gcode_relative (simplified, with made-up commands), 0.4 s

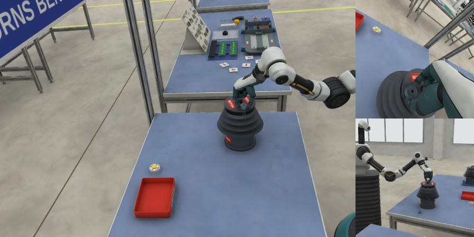R 561 -470 224, -1 0 -100, 59 -81 0, 12, tips 16 27 124, 15 65 126, 6 44 67, -10 40 59, -21 39 53. Base. Camera 1222 419 923, -32 -77 -56, -88 46 -12

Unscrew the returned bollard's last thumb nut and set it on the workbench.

G91 G1 X1.0 Y0.0 Z-0.4 A-0.1 B-0.1 C44.6 S0.0
M100 (thumb) -0.8 2.6 -1.3
M100 (index) 0.5 -2.6 -1.4
M100 (middle) 0.1 0.6 -3.7
M100 (ring) 0.1 0.8 -1.1
M100 (little) -0.3 1.0 -0.9
